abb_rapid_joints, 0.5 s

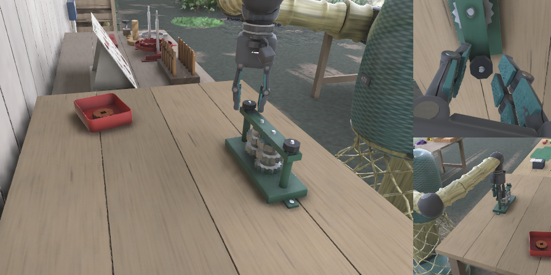R joints 97 6 99 97 -82 -98 -166, 601 239 129, 1 0 -100, 98 -19 1, 42. Torso joints 521. Base. Camera 742 909 418, -6 -86 -50, -100 4 4
MoveAbsJ [96.8,5.6,98.8,97.4,-82.4,-98.4,-166.5], vmax, fine, tool0;
g_MoveTo 41.7;
Set_torso [520.7];
Set_base [0.0,0.0,0.0];

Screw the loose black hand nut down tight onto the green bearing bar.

MoveAbsJ [96.8,5.7,98.8,97.5,-82.3,-98.4,-166.5], vmax, fine, tool0;
g_MoveTo 1.7;
Set_base [0.2,0.0,0.0];
